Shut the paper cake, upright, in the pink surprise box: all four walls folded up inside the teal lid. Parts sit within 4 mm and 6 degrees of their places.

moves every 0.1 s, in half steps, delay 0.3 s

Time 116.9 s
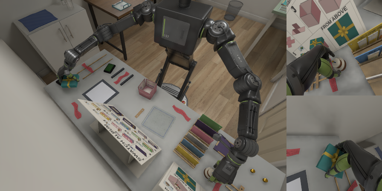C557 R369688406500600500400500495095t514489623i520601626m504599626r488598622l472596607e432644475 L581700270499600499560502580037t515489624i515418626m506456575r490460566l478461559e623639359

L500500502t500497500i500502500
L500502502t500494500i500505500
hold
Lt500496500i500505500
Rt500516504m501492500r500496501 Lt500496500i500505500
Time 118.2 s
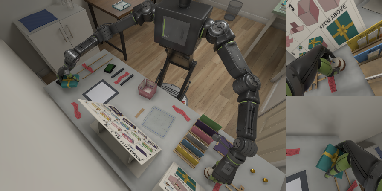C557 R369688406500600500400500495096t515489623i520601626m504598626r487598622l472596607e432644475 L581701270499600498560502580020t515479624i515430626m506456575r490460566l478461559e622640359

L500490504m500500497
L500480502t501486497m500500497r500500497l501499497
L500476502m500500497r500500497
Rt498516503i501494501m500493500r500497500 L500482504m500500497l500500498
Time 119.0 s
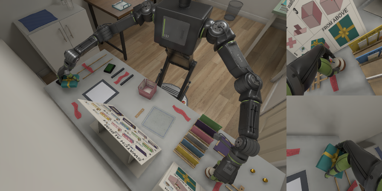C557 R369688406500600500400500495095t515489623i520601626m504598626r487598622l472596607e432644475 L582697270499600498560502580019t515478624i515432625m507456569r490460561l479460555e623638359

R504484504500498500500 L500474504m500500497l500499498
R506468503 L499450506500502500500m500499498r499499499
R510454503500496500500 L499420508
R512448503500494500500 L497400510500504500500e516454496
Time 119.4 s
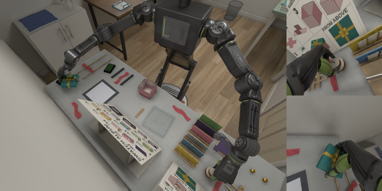C557 R369688406500600500400500495094t514490624i521600626m504598626r487599622l472596607e432644475 L582697270499600499560502580018t515478624i515432625m507456565r490459558l479459552e623638359

R517446504500492500500 L492392517500504500500r500499499l500499500e516456498
R521448504500492500500 L483400530500506500500e518464502
R529454503500488500500 L468426554500510500500
R539462504500484500500 L456454575500514500500
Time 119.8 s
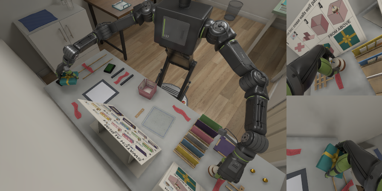C557 R371680406500600500400500492094t514490623i521600626m504598625r487598622l472596607e431642477 L581682271499600498562502579019t515478624i515432625m507455563r490458557l478459551e627632359

R545472505500482500500 L450478588500514500500
R547480503500482498500 L446492593502514500500
R547488503500482498500t500515503i499496501r500496501 L444498593502514500500
R549494502500480500500 L442498593500514500500
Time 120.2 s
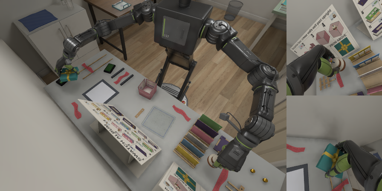C557 R377670407500600500401500483094t514490623i521600626m504598625r487598622l472596607e429639481 L574667281499600498567502574019t515478624i515432625m507455563r490458556l478458551e634626361

R549498502500480500500 L442500593500516500500
R549500502500480498500 L444498593502516502500
R547500505500480498500 L444498593502514502500e498498498
R549500502500482500500 L444498593500514500500e493496495
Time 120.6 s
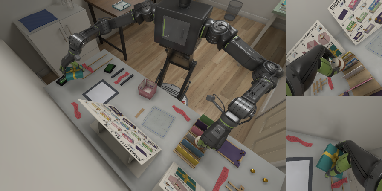C557 R387667407500600500405500469094t515490624i520600626m504598625r487598623l472596607e429640487 L563666301499600498574502567019t515478624i515432625m507455563r490458556l478458551e640626365

R549500502500482500500 L444498593500516500500t499487497r500499500
R549502502500480500500 L444498593502516500500
R547500503500480500500t498514503i501495502r501497500 L444500593502514500500
R549502502500480498500e500494516 L444500593500514500500
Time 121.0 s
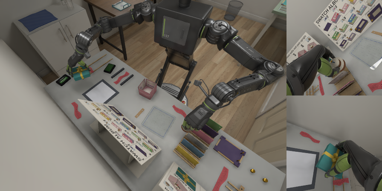C557 R397668407500600500410500456094t515490624i520600626m504598625r487598623l472596607e429640492 L550666321499600498581502559019t515478624i515432625m507455563r490458556l478458551e640626365

R549500502500482498500 L444500593500514500500
R549500504500482500500 L444498593502514500500
R549502502500480500500 L446498593502514500500
R549502502500480500500 L446498593500516502500
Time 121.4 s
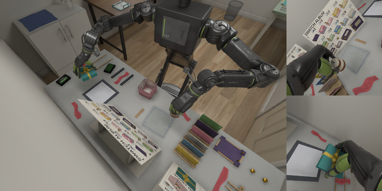C557 R408668407500600500418500443095t515489623i521601626m504598626r488598622l472596607e429640496 L538666341499600499587502549019t514477624i515432625m507455563r490457556l478458551e635628362

R549500502500482500500 L444498593500516502500e431506478
R549500502500482500500 L444500593500514500500t502487498e419508479
R551500502500480500500 L446500593500514500500e412510484
R551500502500480498500 L446504593500514500500
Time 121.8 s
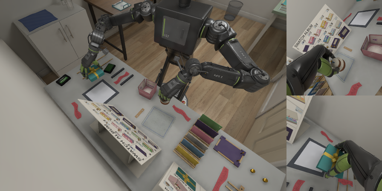C557 R418669407500600500427500432096t514489623i521601626m504598626r488598622l472596607e430640499 L526666360498600499592502540019t514477624i515432625m507455563r490457556l478458551e624631357

R551502502500480498500 L446514591500512500500
R547500503500482500500 L449522586500512500500
R538500502500486500500 L460522571500510500500
R530500501500488500500 L473518549500506502500
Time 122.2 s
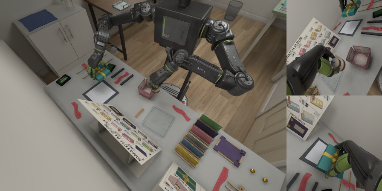C557 R428670408500600500437500422096t514489623i521601626m504598626r488598622l472596607e430640500 L514666380498600499595502530019t515478624i515432625m507455563r490457556l478458551e605633354

R518498500 L489510525500504502500
Rt500515503i499494501m501493500r500496501 L499502508
R504496500
hold
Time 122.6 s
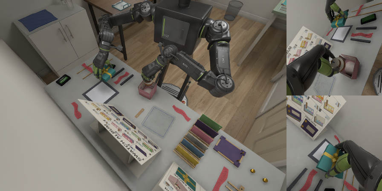C557 R436670408500600500446500416096t514489623i521601626m504598626r488598622l472596607e430641501 L505671395498600499597502523019t515478624i515432625m507455563r490457556l478458551e589638355

R502498502
Ri500496501r500497500
L504498500
L506500499
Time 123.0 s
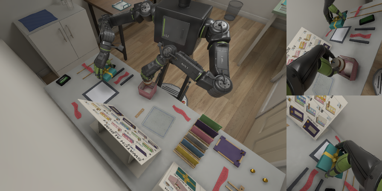C557 R437670408500600500447500415094t515489623i520599626m505598626r488598623l472596607e430641500 L504671396498600500597502522019t515478624i515432625m507455563r490457556l478458551e588638355

L506500499
hold
hold
hold
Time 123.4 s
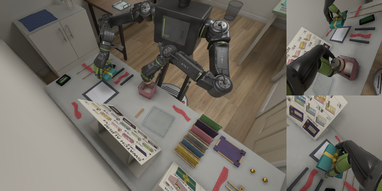C557 R437670408500600500447500415094t515490623i520600626m505598626r487598622l472596607e430641501 L504672396498600500597502522019t515478624i515432625m507455563r490457556l478458551e589638355

R504496502 L504514502
L506534501
L506550501
L504558500
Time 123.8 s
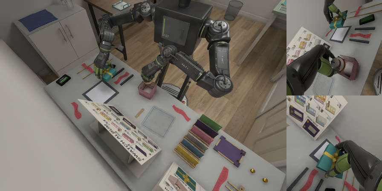C557 R437670408500600500447500415094t515490623i520600626m505598626r487598622l472596607e430641501 L504672396498600500597502522019t515478624i515432625m507455563r490457556l478458551e589638355

R502498500 L502566500e511530511
L502566500
L502558500
L504546500
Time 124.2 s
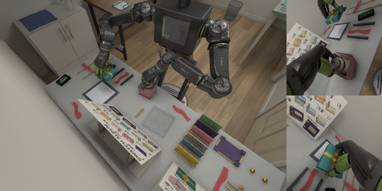C557 R437670408500600500447500415094t515490623i520600626m505598626r487598622l472596607e430641501 L505684396498600500598502522019t515478624i515432625m507455563r490457556l478458551e591644357

L504524500
hold
L502498502
hold
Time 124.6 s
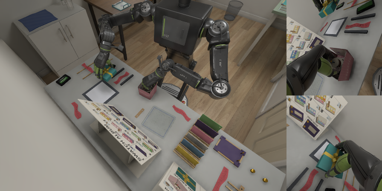C557 R437670408500600500447500415094t515490623i520600626m505598626r487598622l472596607e430641501 L505695396498600500598502522019t515478624i515432625m507455563r490457556l478458551e594650359

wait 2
L500510502
L498522502
L500520502500500498500
L502512500
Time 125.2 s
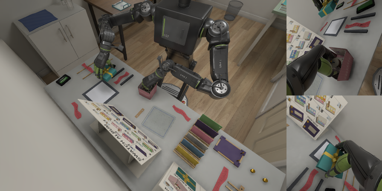C557 R437670408500600500447500415094t515490623i520600626m505598626r487598622l472596607e430641501 L505696396498600500597502522019t515478624i515432625m507455563r490457556l478458551e594651359

L504508500
L504504500
hold
Rm499493500r500496501 Lt500487497
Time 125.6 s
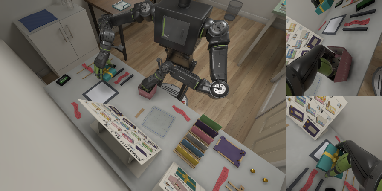C557 R437670408500600500447500415094t515490623i520600626m505598626r487598622l472596607e430641501 L505700397499600500598501522019t515478624i515432625m507455563r490457556l478458551e594653360

hold
hold
L502500500
L502502500
hold
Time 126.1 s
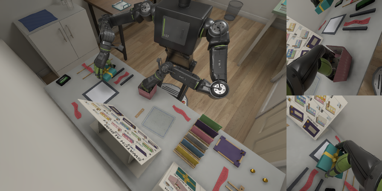C557 R437670408500600500447500415094t515490623i520600626m504598626r487598623l472596607e430641501 L505700396499600500598501522019t514477624i515432625m507455563r490457556l478458551e594653360

hold
Lt500493499i501507499
Lt500501500i500501500
L502500502t500502500i500498500
L502498502t500504500i500496500
L502488502t500504500i500493500m500501503r500501502l500501501
L504472502m500501506r500500504l501502505
L504450502t501500500m500500506r500501504l500501503
L502430502i501500500m500500506l501502504e486460483
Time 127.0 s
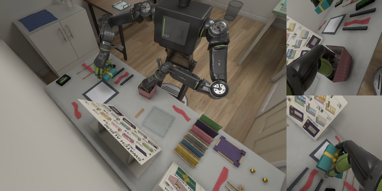C557 R437670408500600500447500415094t515490623i520600626m504598626r487598623l472596607e430641500 L505701396499600500597501522023t514480624i515430626m507455563r490457556l478458551e594654360

L502412502m500500505r500503504l501502503e482448480
Rt498514503 L502404502r500502504l501501504
L502416502m499500502r500501504l500500502
L502436502l500500502
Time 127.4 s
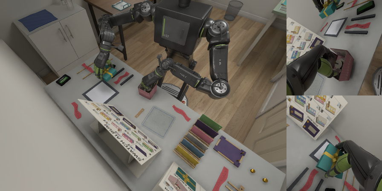C557 R437670408500600500447500415094t515490623i520600626m504598626r487598623l472596607e430641501 L505691396499600500597501522027t515482624i515424626m507456570r490458560l478460555e592649358

L504466502m500500501r500500502l500500501
hold
hold
L502498500
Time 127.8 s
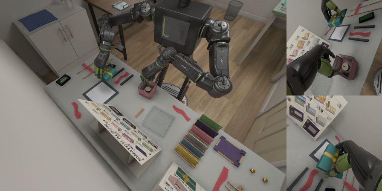C557 R437670408500600500447500415095t514489623i520600626m504598626r487598623l472596607e430641501 L505674396499600499597501522026t515482624i515425626m506456574r490460565l479461559e589639355

Ri501496501m501493501r501497500 L504498498500500502500
L516496478499504506500
R508498501 L531494454499510512500
R532496494 L547492432500514516500
R559494489m500492500r500495501 L557490417498516520500
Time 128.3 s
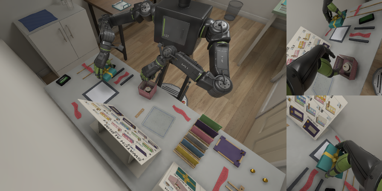C557 R437670408500600500447500415095t514489623i520600626m504598626r487598623l472596607e430641501 L505673396498600500597502522026t515482624i516425626m506456574r490460566l479461559e589639355

R585494484 L560492413499518522500
R603494482 L560492411499518522500
R609492482 L558490411499518522500
R609492482t499514503i499496501r500497501e521524399 L556490413501520522500
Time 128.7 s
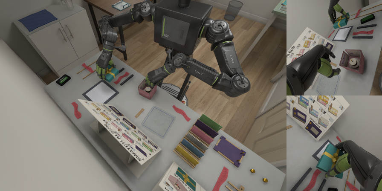C557 R443670407500600500447500415095t514489623i521600626m504598626r488598622l472596607e430643497 L513671383487599499598513513026t515482624i516425626m506456574r490460566l479461559e612638356

R607494482e526518396 L554490413499518522500
R605494482e524498397 L553490415498516520500
R605494482e524474395 L544492431498514518500e529512523
R607496482e528458392 L533494452500512514500
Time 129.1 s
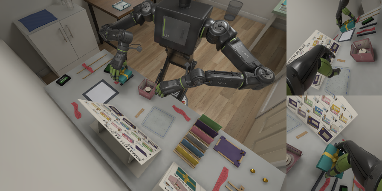C557 R465669402500600500447500415095t514489623i521600626m504598626r487598623l472596607e433649479 L524670364471596502596529500026t515482624i515425626m506456574r490460566l479461559e636632363

R607502482e538452393 L517496476499508508500
R601512484e543452402
R575524489e536466431
R544534495e524480463
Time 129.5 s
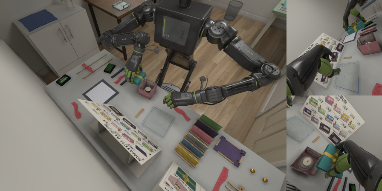C557 R488668398500600500447499415095t514489623i520600626m504598626r487598623l472596607e439645456 L533668348459591505591541490026t515482624i515425626m506456574r490460566l479461559e644633368

R518524500e509494487
R504508502t500514503r500498500e502500498
hold
R500498502
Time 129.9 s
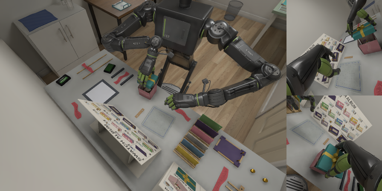C557 R505673394499600500447500415095t514489623i520600626m504598626r487598623l472596607e447638440 L534668347458590505590543489026t515482624i515425626m506456574r490460566l479461559e644633369

hold
hold
R498498504
L496498504
hold
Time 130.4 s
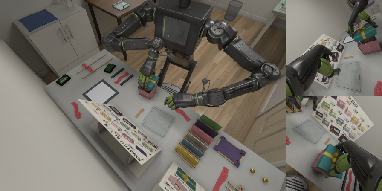C557 R506675394500600500447500415095t515489623i520600626m504598626r487598623l472596607e447638440 L534668347458591505590543489026t515482624i515425626m506456574r490460566l479461559e644633369

R498498502
hold
hold
R482502500505500487500e473488527
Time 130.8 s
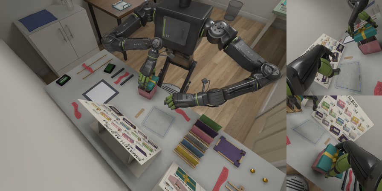C557 R505675394500600500447500415095t515489623i520600626m504598626r487598623l472596607e447638440 L534668348458591505590542489026t515482624i515425626m506456574r490460566l479461559e644633368

R466506498509498475500e452480556
R461512496509498469500e448492570 L498496504
R470518497507500469500
R484524502504500479500
R496522502
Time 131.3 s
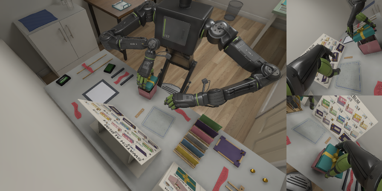C557 R502676394509600503448508415095t515489623i520600626m504598626r487598623l472596607e442636446 L534668347458591505590543489026t515482624i515425626m506456574r490460566l479461559e644633368

R510514499
R518504496
R520498498
R514498500
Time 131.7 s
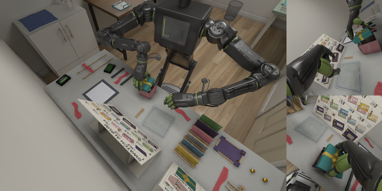C557 R499680393524597507450518415095t515489623i520600626m504598626r487598623l472596607e437638455 L533668348458591505590542489026t515482624i515425626m506456574r490460566l479461559e644633369

R511498507
R507498511
R505498511
R503498508
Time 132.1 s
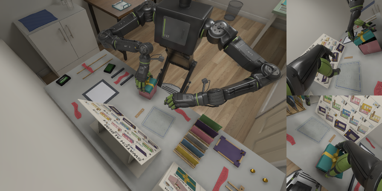C557 R503681392523597506450518415095t515489623i520600626m504598626r487598623l472596607e439639452 L534668347458591505590542489026t515482624i515425626m506456574r490460566l479461559e644633369

R505502506497500508500
R509508507496500519500
R513510505495500525500
R511512505495500525500
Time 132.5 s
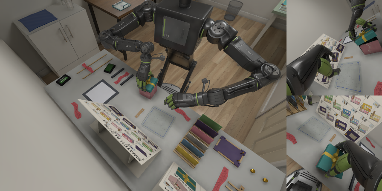C557 R504681394523597506450518415095t515489623i520600626m504598626r487598623l472596607e440640451 L534668348458591505590542489026t515482624i515425626m506456574r490460566l479461559e644633369

R509514505495500523500
R507514505494500519500
R502514504497500512500
R500516504
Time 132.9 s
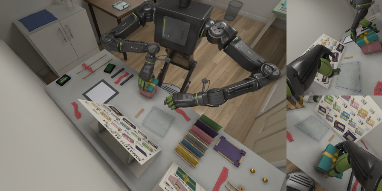C557 R505684394508600503448507415095t515489623i520600626m504598626r487598623l472596607e444640444 L534668348458591505590542489026t515482624i515425626m506456574r490460566l479461559e644633369

R500516504500500500500
R500514502
R498510502e500498500
R498506502
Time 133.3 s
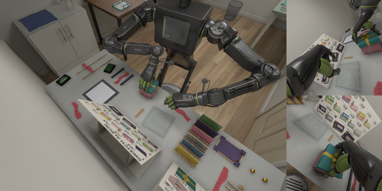C557 R506687395498600501448500415095t515489623i520600626m504598626r487598623l472596607e448642441 L534668348458591505590542489026t515482624i515425626m506456574r490460566l479461559e644633368

hold
Rt498514503i501496501r501497500
hold
hold
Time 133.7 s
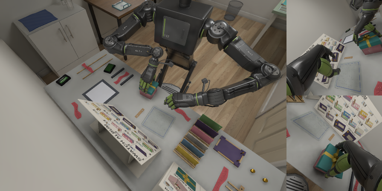C557 R506690395498600501448500415095t515489623i520600626m504598626r487598623l472596607e448642441 L534668348458591505590542489026t515482624i515425626m506456574r490460566l479461559e644633368

Rt498513503i500498501m500493500
Rt498504501i500507498m500500499r500499500l500501500
Rt503490495i500519490m500509496r500507497l500507497
Rt504481489i500523486m500527487r500519492l499516490
Rt502478485i500521485m500528485r500528485l498523483
Rt499484487r500521488l498522482
Rt497493493i500506494m500508494
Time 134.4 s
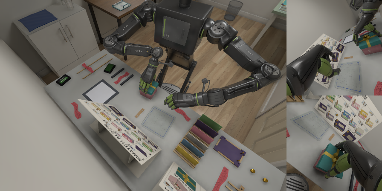C557 R506690395498600501448500415096t515487623i521608623m504600625r488600622l472597606e447642441 L534668348458591505590542489026t515482624i515425626m506456574r490460566l479461559e644633368

Rt498497497m500504497r500506495
Rl499504496
R500492502l499503496
R500482504
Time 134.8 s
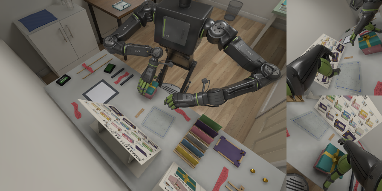C557 R506690395498600501448500415096t516465607i521629608m504628610r488627608l471621589e447642441 L534668348458591505590542489026t515482624i515425626m506456574r490460566l479461559e644633368

R496456504
R492424503498498500500e487444491
R476414505494490501500e469418510
R452428505488478503500e444432553
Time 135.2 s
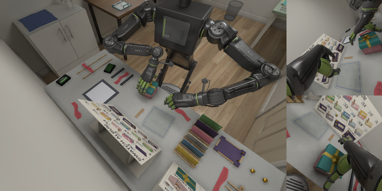C557 R506688395498600501448500415096t515464606i521630607m504630608r488631604l469625584e447641441 L534668348458591505590542489026t515482624i515425626m506456574r490460566l479461559e644633368

R436452507486470502500
R428468508484468502500
R428478506482468502500
R430482506482468502500
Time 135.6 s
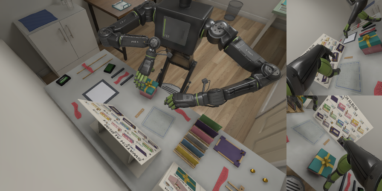C557 R501673395497600496455495411096t515464606i521630607m504631608r488631604l469625583e441628445 L534668347458590505590543489026t515482624i515425626m506456574r490460566l479461559e644633369

R432482506484468502500
R430482506484468502500
R430482506484468502500
R430482506482468502500
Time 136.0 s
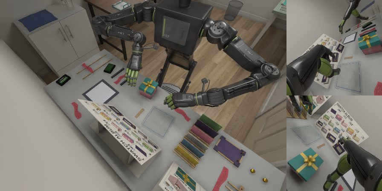C557 R486668395498599484478484404096t515464606i521630607m504631608r488631604l469625583e429625471 L533668348458591505590542489026t515482624i515425626m506456574r490460566l479461559e644633369

R438484505484470502500
R450486504488476501500
R470490501492486501500
R488496501
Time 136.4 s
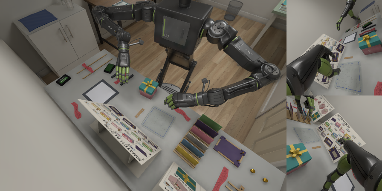C557 R471664396502596472502472404096t515464606i521630607m504631608r488631604l469625583e426623496 L534668348458591505590542489026t515482624i515425626m506456574r490460566l479461559e644633369

hold
R502498502498500500500
hold
hold
